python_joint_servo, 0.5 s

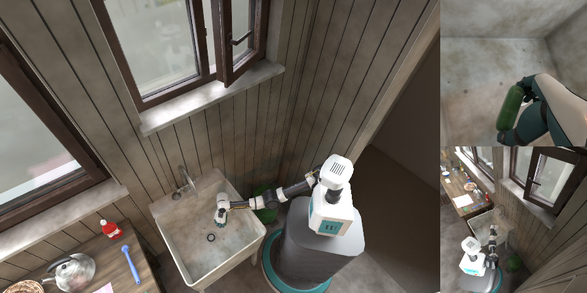R joints 55 -18 36 7 -81 -75, 588 -16 714, 0 -31 -95, 5 95 -31, 73, tips 15 3 125, 21 96 125, 4 87 125, -12 88 122, -28 90 109. Torso joints 289. Camera 366 649 2372, 18 -61 -77, -98 -21 -6
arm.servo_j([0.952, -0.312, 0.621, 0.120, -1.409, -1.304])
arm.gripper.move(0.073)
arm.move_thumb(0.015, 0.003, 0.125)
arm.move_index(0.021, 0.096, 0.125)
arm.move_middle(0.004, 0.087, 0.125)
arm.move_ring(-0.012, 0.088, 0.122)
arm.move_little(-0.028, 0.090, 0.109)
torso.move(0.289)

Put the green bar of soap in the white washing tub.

arm.servo_j([0.954, -0.317, 0.354, 0.218, -1.123, -1.382])
arm.gripper.move(0.058)
arm.move_thumb(0.016, 0.023, 0.124)
arm.move_index(0.020, 0.080, 0.126)
arm.move_middle(0.004, 0.085, 0.125)
arm.move_little(-0.028, 0.091, 0.109)
